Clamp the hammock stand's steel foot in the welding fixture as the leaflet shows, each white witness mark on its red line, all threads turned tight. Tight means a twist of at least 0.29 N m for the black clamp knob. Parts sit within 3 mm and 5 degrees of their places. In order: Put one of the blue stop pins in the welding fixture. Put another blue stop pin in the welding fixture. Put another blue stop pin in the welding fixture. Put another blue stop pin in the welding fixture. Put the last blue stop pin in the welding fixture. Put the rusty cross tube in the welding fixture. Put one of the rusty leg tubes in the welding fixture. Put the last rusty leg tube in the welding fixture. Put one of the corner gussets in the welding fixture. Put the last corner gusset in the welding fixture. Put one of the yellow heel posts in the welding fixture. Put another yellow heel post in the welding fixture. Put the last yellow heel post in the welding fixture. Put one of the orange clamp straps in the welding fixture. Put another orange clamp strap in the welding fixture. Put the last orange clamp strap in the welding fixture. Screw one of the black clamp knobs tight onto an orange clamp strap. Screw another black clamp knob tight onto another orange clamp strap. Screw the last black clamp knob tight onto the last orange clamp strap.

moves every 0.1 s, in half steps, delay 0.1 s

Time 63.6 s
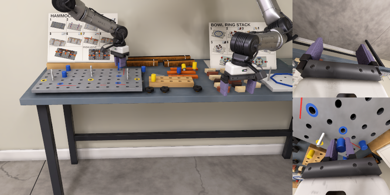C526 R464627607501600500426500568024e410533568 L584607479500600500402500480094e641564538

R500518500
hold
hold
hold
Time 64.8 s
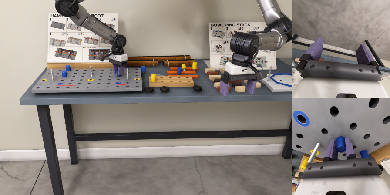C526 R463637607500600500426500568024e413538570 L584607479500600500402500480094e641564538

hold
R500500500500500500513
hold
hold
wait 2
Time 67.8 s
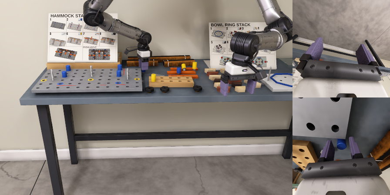C526 R497642637500600499470500595043e436555600 L584607479500600500402500480094e641564538

hold
R500502500
R500500500500500500460
R500500500500500500460
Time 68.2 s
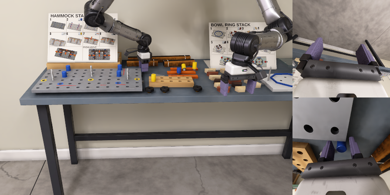C526 R497642637500600500470500595043e437555600 L584607479500600500402500480094e641564538

R500500500500500500460
R500500500500500500462
hold
hold
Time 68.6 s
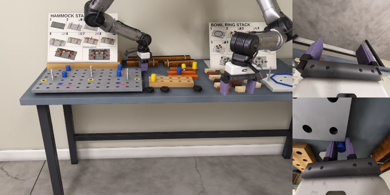C526 R497642638500600500470500595024e437555600 L584607479500600500402500480094e641564538

hold
R504498500
R508492502
R505470503
R501446503e479484497
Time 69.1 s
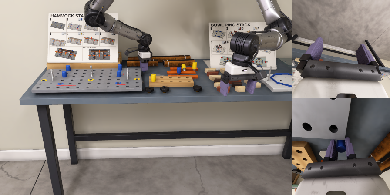C526 R498641638500600500470500595024e437555601 L585607479500600500402500480094e641564538

R492420498
R482404491
R461408479
R439428465
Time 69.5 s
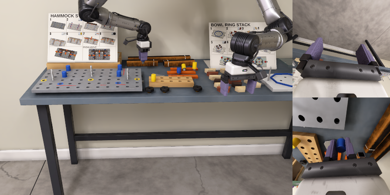C526 R494621636500600500470500595024e427546598 L585607479500600500402500480094e641564538

R420458454
R409484449
R404498446
R405500444
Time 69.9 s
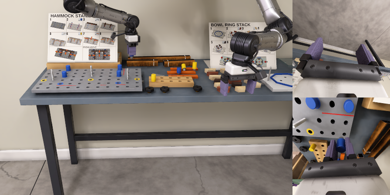C526 R475616625500600500470500595024e413534585 L584607479500600500402500480094e641564538

R404500446
R406500447
R404500446
R405500444
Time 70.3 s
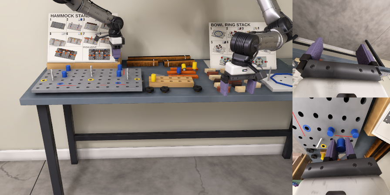C526 R454616614500600500470500595024e405521570 L584607479500600500402500480094e641564538

R405500444
R404500446
R404500446
R404498446
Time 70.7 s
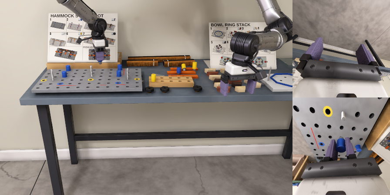C526 R433616602500600500470500595024e402509558 L584607479500600500402500480094e641564538

R406498447
R404500446
R404500446
R404500446
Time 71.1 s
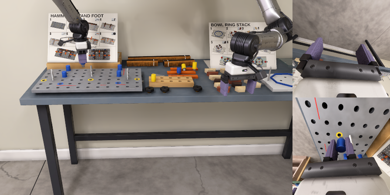C526 R412616591500600500470500595024e402500550 L584607479500600500402500480094e641564538

R407504445
R409514449
R425540458
R444564468
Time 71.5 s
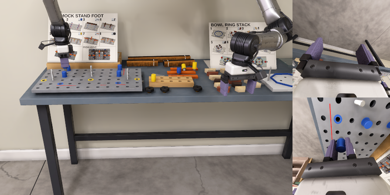C526 R393620580500600500469500595024e402499549 L584607479500600500402500480094e641564538

R470566483
R490552493
R498528499
R500510500
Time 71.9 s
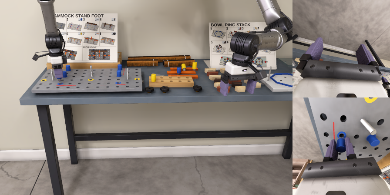C526 R389631578500600500470500595024e402507553 L585607479500600500402500480094e641564538

hold
hold
R501506503
R501512503
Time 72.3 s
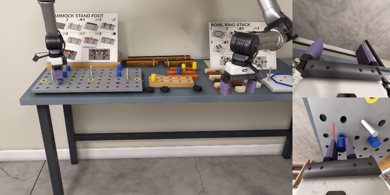C526 R389632578500600500470500595024e403509554 L584607479500600500402500480094e641564538

R501516503
R500516500
R500520500
R500524500
